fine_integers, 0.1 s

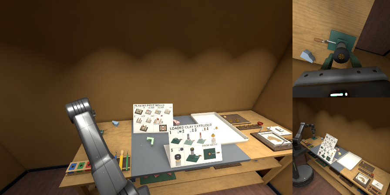R 757 214 170, 1 1 -100, -15 99 1, 51. Base. Camera -82 -30 797, 84 -30 -45, -34 -94 0
75661,21393,16963,-2400,31258,95,5091,0,0,0

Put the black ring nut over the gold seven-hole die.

75733,21414,16349,3608,31141,54,4107,-1,6,1
